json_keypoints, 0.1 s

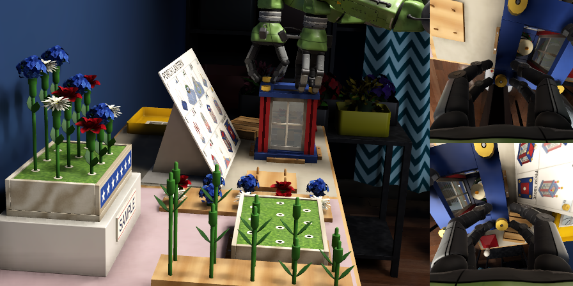R 628 -41 200, 1 7 -100, 99 -16 0, 29, tips 19 -23 147, 18 22 146, -18 23 147, -18 -23 147. L 521 66 202, 6 1 -100, 15 -99 0, 30, tips 19 23 147, 18 -23 147, -18 -23 147, -18 23 146. Base. Camera 608 1901 537, 8 -96 -26, -100 -9 3
{"right": {"points": [626.5, -49.3, 320.0, 603.7, -37.1, 200.3, 652.1, -45.1, 200.3], "thumb": [18.7, -22.7, 146.9], "index": [18.4, 22.4, 146.3], "middle": [-18.4, 23.0, 146.9], "ring": [-18.4, -23.4, 146.6]}, "left": {"points": [513.3, 64.5, 321.5, 524.8, 41.1, 201.8, 517.3, 90.1, 201.8], "thumb": [18.5, 22.8, 146.8], "index": [18.4, -22.8, 146.5], "middle": [-18.4, -23.4, 146.5], "ring": [-18.4, 23.2, 146.3]}, "base": [0.0, 0.0, 0.000]}

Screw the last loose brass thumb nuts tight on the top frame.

{"right": {"points": [625.0, -49.5, 326.9, 601.1, -40.6, 207.1, 650.4, -42.1, 207.3], "thumb": [18.7, -22.2, 146.8], "index": [18.4, 22.8, 146.4], "middle": [-18.4, 23.1, 147.0], "ring": [-18.4, -23.8, 146.8]}, "left": {"points": [511.7, 66.0, 327.5, 527.2, 43.7, 208.0, 513.1, 91.7, 207.7], "thumb": [18.5, 23.1, 147.0], "index": [18.4, -22.8, 146.7], "middle": [-18.4, -23.2, 146.9], "ring": [-18.4, 23.3, 147.0]}, "base": [0.1, 0.0, 0.000]}
